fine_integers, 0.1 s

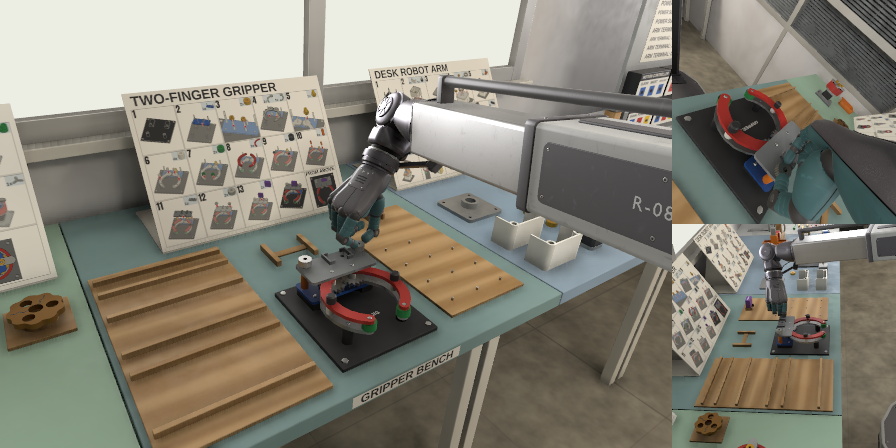R 695 -14 67, -1 0 -100, -29 96 0, 1, tips 17 32 104, 18 62 104, 6 34 82, -8 30 74, -18 31 66. Base. Camera 83 401 510, 75 -45 -48, -49 -87 5
69502,-1388,6652,4644,-30996,43,137,1697,3179,10371,1834,6215,10394,638,3417,8159,-811,2985,7364,-1759,3122,6556,0,0,0

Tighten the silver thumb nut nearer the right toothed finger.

69377,-1421,6550,-2748,-31263,-29,50,1769,3414,10272,1875,5891,10291,633,3393,7995,-812,2944,7074,-1676,3113,6455,13,-15,0
